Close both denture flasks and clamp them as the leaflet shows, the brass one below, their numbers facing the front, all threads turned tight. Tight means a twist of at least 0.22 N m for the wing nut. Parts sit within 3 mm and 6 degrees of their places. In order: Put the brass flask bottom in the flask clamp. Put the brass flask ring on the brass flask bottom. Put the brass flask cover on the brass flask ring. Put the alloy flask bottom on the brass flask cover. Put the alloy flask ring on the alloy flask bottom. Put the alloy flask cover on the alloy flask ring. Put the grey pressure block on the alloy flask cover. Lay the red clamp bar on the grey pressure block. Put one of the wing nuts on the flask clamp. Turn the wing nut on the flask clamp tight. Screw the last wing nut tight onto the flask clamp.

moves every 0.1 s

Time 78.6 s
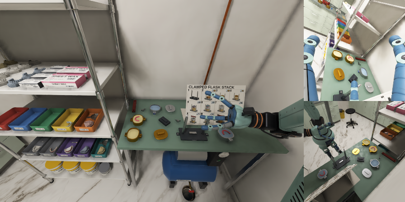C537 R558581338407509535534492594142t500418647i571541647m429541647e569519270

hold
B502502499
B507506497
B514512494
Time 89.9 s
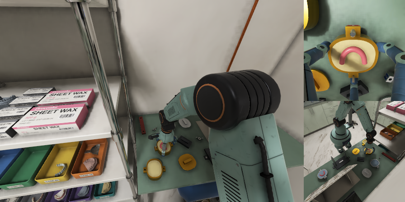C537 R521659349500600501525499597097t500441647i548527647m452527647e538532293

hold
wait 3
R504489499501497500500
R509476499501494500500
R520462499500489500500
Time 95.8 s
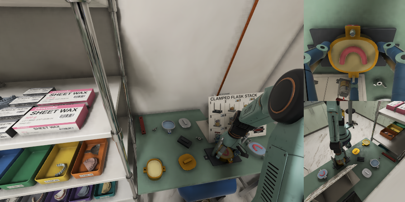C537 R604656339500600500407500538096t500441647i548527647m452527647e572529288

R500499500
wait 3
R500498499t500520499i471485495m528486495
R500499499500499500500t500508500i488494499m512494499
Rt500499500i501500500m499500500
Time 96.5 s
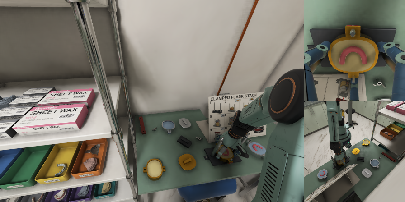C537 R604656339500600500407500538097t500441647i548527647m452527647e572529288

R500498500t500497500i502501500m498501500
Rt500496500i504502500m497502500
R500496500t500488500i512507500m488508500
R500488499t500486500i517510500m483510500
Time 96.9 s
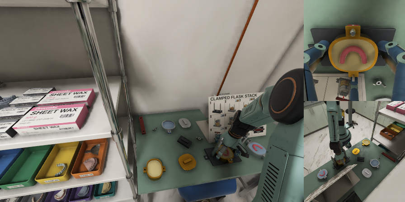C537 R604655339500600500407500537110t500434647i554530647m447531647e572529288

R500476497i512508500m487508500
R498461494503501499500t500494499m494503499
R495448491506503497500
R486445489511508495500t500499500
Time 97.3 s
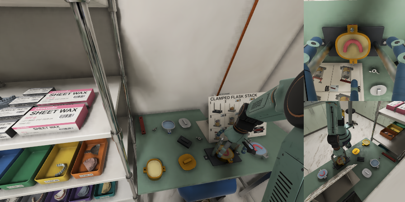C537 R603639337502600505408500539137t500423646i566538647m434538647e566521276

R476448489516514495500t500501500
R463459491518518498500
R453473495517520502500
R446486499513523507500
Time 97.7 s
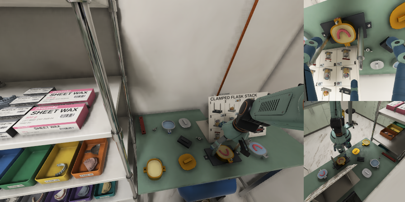C537 R589621334511595529421491560137t500424646i566538647m434538646e552512250

R442497501509525512500
R443506503505525515500
R443512503503526517500
R444516502501526517500
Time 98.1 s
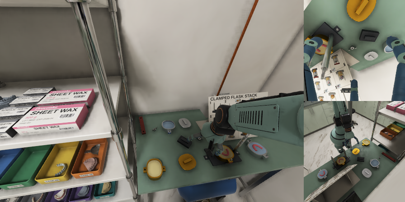C537 R563622334505593535453471583137t500424646i566538647m434538646e550511243

R444519500500526517500
R445521499499526517500
R446522497496526516500
R446523494491525513500
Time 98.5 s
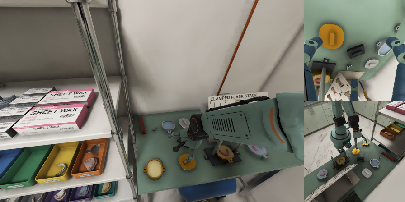C537 R539630334497594533497467594137t500424646i566538647m434538646e551512250

R447523491485524509500
R448523487482522505500
R450524482481521502500
R458522476484518499500
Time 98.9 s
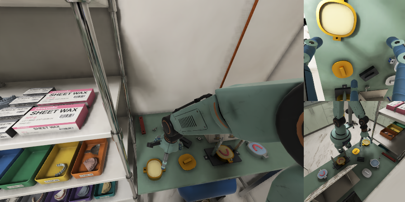C537 R517640327497599511533490594137t500424646i566538647m434538646e544516264

R468518473489513498500
R479516475493507499500
R489514481
R496509490
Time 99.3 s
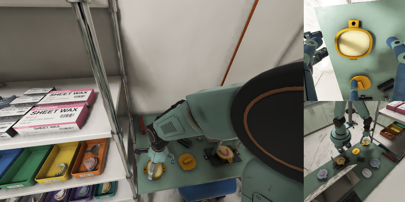C537 R507647317500600501544499590137t500424646i566538647m434538646e539518269

hold
hold
hold
R499514501500501500500t500512500i490494500m511494500
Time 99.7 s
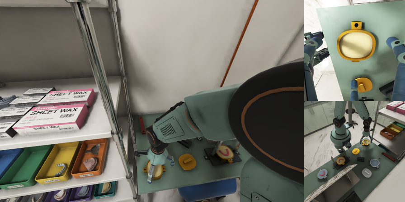C537 R507648316500600500544500590137t500424646i566538647m434538646e538518269

R498528503
R497529504499501500500t500510500i491495499m511494500
R498521503t500505500i491495499m511494500
R499514501t500504500i490494500m511494500
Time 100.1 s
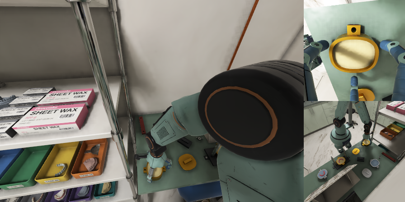C537 R506659317500600499545501589108t500437647i554531646m447530646e533523278

R500508500t500505500i490494500m505497500
R500504500t500506500i495497500m500500501
Rt500500501i499499500m502499500
Rt500506501i487493500m515491500
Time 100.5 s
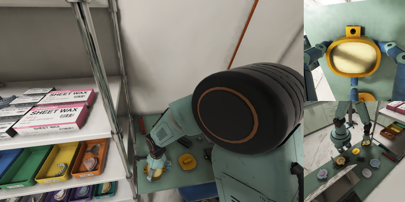C537 R506661317500600500545500589100t500440647i549528646m450529647e532524280

Rt500516500i474485497m528484496
Rt500525498i465480493m536480492
hold
Rm534481492
hold
hold
Ri466482493
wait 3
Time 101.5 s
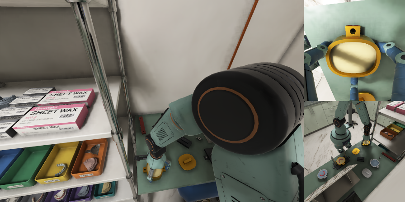C537 R506661317500600500545500589096t500441647i548527647m452527647e532524280

R507490500
R517479500
R533470500
R547467499
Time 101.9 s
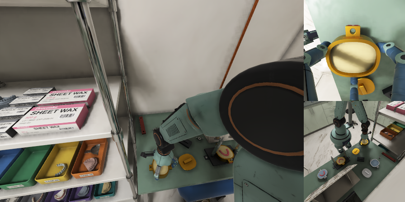C537 R517652317500600500545500589096t500441647i548527647m452527647e538520273

R557468496
R561473493500499500500
R562478492500495500500
R563481491500488499500
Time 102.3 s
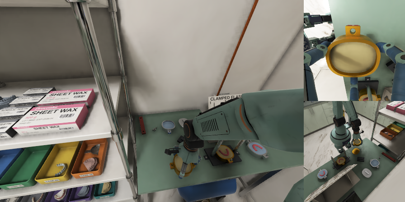C537 R543641314498600500540501592096t500441647i547527647m452527647e549514258

R562485490500479498500
R561489491500472498500
R559492493500468499500
R557494494500465499500
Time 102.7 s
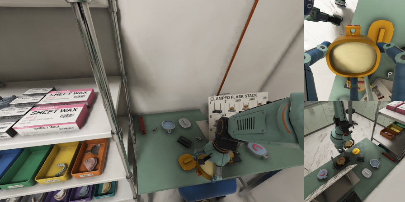C537 R569637311498600501498499600096t500441647i547527647m452527647e551512252

R556496497500463498500
R555498501500462498500
R554501509499462498500
R551504519499463498500
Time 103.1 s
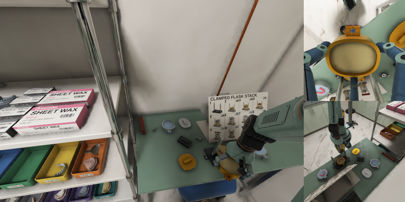C537 R593637313499600500444500583096t500441647i547527647m452527647e556514259

R542507533500464499500
R532508544500466499500
R519509548500471498500
R508511545500477498500
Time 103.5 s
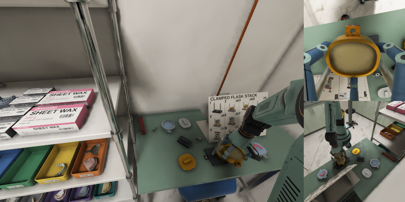C537 R604640328500600499415500552096t500441647i547527647m452527647e566520274

R501512534501484499500
R499512522501491500500
R499507510501496500500
hold
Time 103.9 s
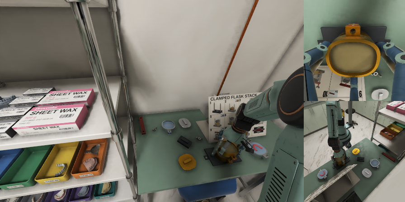C537 R604645338500600500407500538096t500441647i547527647m452527647e569525283

R500499500
hold
hold
R499501501i466483493m535482492
R499503502500499499500
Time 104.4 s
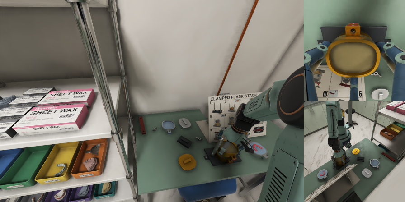C537 R604646339501600500407500538096t500441647i547527647m452527647e570525283

R499504501
R500503500
R500503500
R500504500
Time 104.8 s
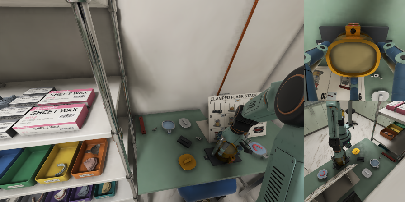C537 R604648339501600500407501537096t500441647i548527647m452527647e570526284

R500504500
R500504500
R500504500
R500504500
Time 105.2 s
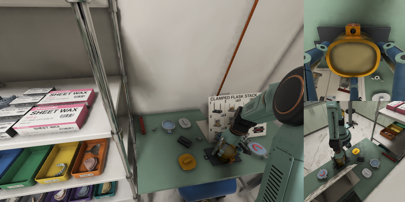C537 R604650339501600500407501537096t500441647i548527647m452527647e571527285

R500504500
R500503500
R500502500
hold
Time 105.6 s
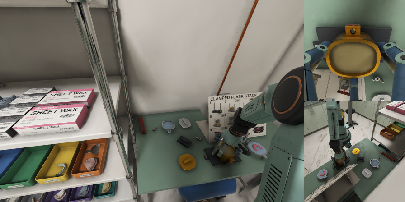C537 R604651339501600500407501537096t500441647i548527647m452527647e571527286

R500499500
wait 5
R500499500t500521499i469484494m532484493
Rt500510500i486493499m515492499
Rt500499500i501500500m499500500
Rt500497500i502501500m498501500
R500498500t500496500i503502500m497502500
R500496500t500489499i511507500m489507500
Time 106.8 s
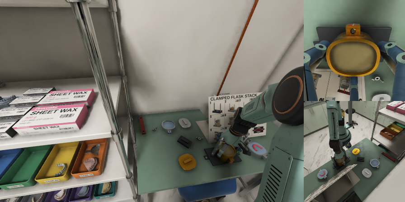C537 R604650339501600500407501537105t500437647i551529647m449529647e571527286

R499487500i512507500m488507500
R497475498501499499500t500493500i509505500m492505500
R492460493507497497500t500498500i503502499
R484450488512496495500t500501500
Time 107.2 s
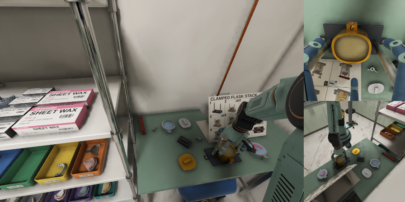C537 R602637337505600508406502534126t500428647i561535647m439535647e566521277

R474451482512495495500
R463459478510494496500
R453474479505493499500
R446489480501493501500
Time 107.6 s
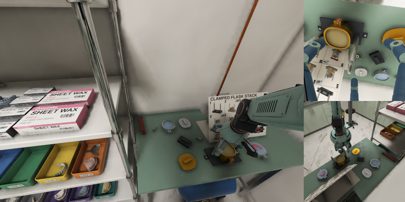C537 R584622329508597521403503526125t500430646i561535646m439535647e552512251

R443506485499493502500
R444520491498493503500
R448532497494493504500
R454539502490494504500
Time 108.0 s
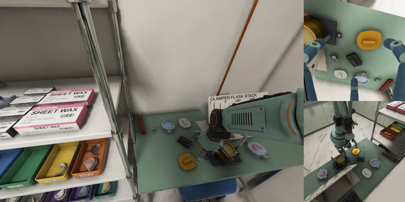C537 R563629325504598518401501517125t500430646i561535646m439535647e551512248

R464542504487495504500
R475542504487496502500
R486536502491498501500
R493527501496499501500
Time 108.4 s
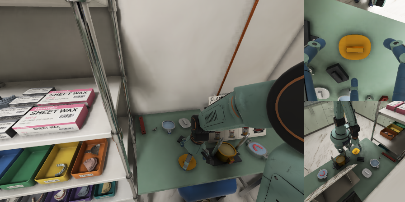C537 R551648326501600500401501511125t500430646i561535646m439535647e551517269

R498514500
hold
hold
R500500500
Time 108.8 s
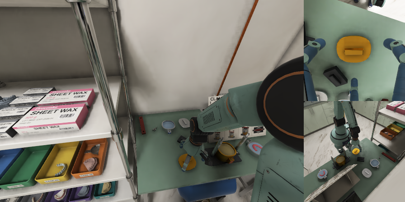C537 R551650326500600500401500511125t500430646i561535646m439535647e550518273

R500503500t500506500i494496500m504498499
R500514501t500512500i489493500m509495499
R499524501t500511500i489493500m510495499
R499525501500500501500t500507500i488494500m511494500
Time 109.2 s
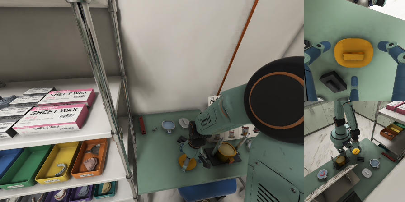C537 R550657326500600500401500511103t500441646i551529646m448530646e550521278

R499520501501499501500t500504500i489494500m511493500
R500513500t500504500i495497500m505497500
R500508500t500506500i496498500m505497500
Rt500508500i500500501m504498500
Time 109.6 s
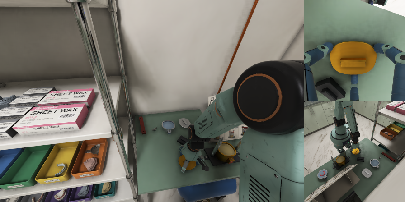C537 R550662327499600501400499510089t500445647i545526646m455526646e550524283

Rt500501500i494496500m506497500
R500501500t500509500i482489498m517490498
Rt500518498i471483493m527484494
Rt500522497i469483491m529483492
Ri470484492
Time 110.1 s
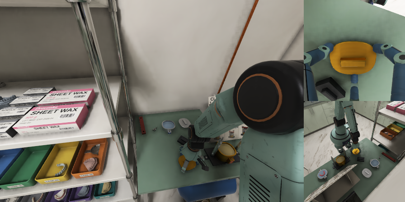C537 R550662326499600501400499510085t500446646i543524646m458525646e550524283

hold
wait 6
R501489498500501500500
R503474495500503500500
R509460486500505500500
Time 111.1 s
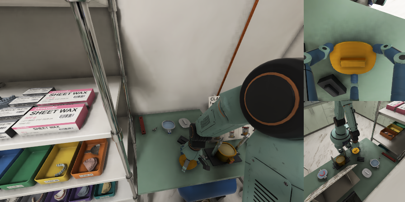C537 R551657325499600501401499512085t500446646i542524646m457525646e550521278

R516451476500507500500
R526453470499509500500
R536459467499510500500
R544469468499509499500
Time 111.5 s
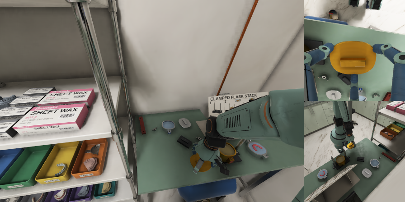C537 R562638314499600501403498524085t500446646i542524646m457524646e551513253

R551477472499509499500
R557487482498508499500
R561495493498507499500
R560503510499504499500
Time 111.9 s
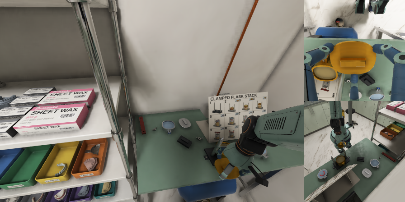C537 R586631305499600500407499536085t500446646i542524646m457524646e551512250

R554508526
R543512542
R529513552
R514513552
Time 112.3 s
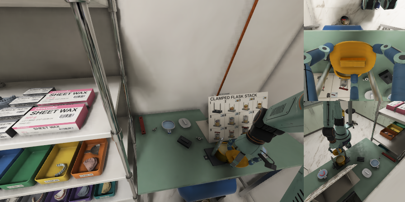C537 R604636321499600499407499537085t500446646i542524646m457524646e564518268

R504513545
R498514532
R497514519
R499508509
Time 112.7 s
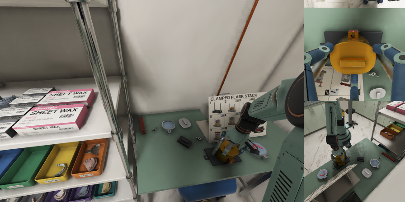C537 R605642335500600499407500537085t500446646i542524646m457524646e569523280

hold
hold
hold
R499500500
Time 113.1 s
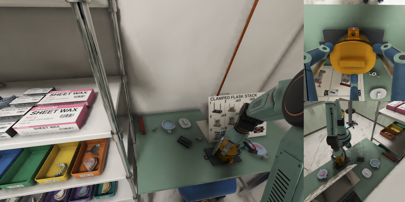C537 R605643336500600500407500537085t500446646i542524646m457524646e569524281

R498502500
R498504500501501499500
R499504500
R500502500500500500500
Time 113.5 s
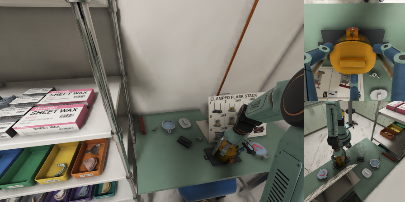C537 R604645336501600501407500537085t500446646i542524646m457524646e569524281

R500502500
R500503500
R500503500
R500502500
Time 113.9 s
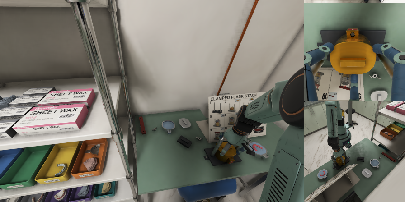C537 R604646336500600500407500537085t500446646i542524646m457524646e569525282

R500502500
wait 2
Rt500511500i485491498m515491498
Rt500499500i500500501m500500501
R500501500t500498500i502501500m498501500
Rt500496500i503502500m497502500
R500500500t500491500i510506500m490506500
R500497500t500478499i521513499m479512499
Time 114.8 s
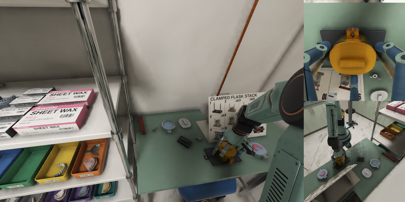C537 R604646336500600500407500537103t500437647i550529647m449529647e570525282

R501488499503500498500t500485500i519511500m481511500
R502477498507500496500t500491500
R507465497515500492500t500497500m497502500
R513458496522499487500
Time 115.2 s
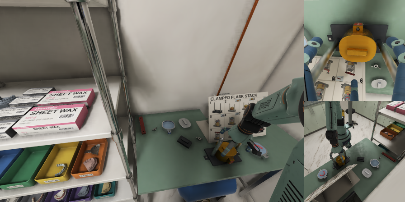C537 R607634336509598517407502537137t500423647i566538647m434538647e565519272

R522457495522498484500t500499500
R531460495519498484500t500501500
R543468496510498488500
R552478498501498491500
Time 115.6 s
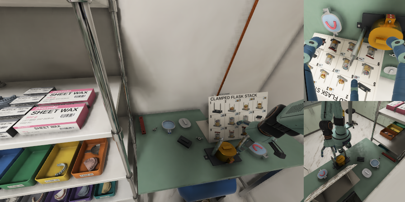C537 R623618335527588538407513535136t500424647i566538647m434538647e557513257

R557492502498498493500
R558504505497498494500
R553518509495498497500
R548528513492497501500
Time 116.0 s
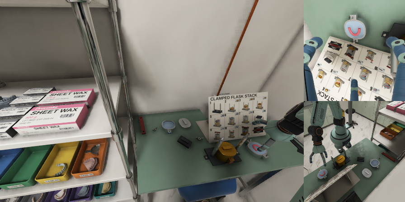C537 R645619337531588535407520532136t500424647i566538647m434538647e569518267

R539536519485497509500
R530539521480498517500
R520538519480499518500
R512535514483500515500
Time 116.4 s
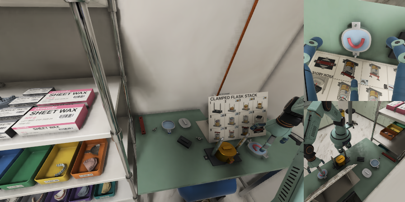C537 R658638345508599508403506524136t500424647i566538647m434538647e591535285

R505530509489500510500
R502523505495500505500
R500513502498500502500
hold
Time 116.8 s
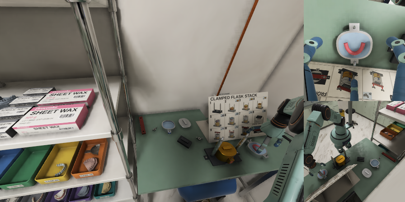C537 R659646346500600500403500524136t500424647i566538647m434538647e600547293

hold
hold
R500513500t500512500i490494500m510494500
R500526500
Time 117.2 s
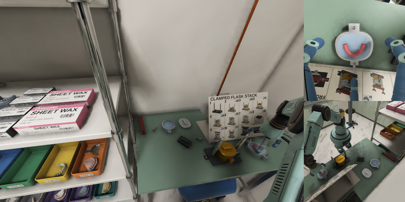C537 R659650346500600500403501524123t500431647i561535647m440535647e600548294

R500527500501499500500t500510500i490495500m510495500
R500521499t500505500i490495500m510495500
R499514499t500504500i490494500m510494500
R499509500t500505500i490494500m509494500
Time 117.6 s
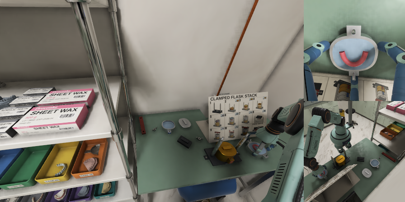C537 R658658346500600501403500523101t500439647i550529647m451528647e602551296

R500504500t500507500i501500500m504498500
Rt500500501i494497500m505497500
Rt500510500i480489498m518490498
Rt500520499i468482494m530482494
Rt500524498i466481493m534481492
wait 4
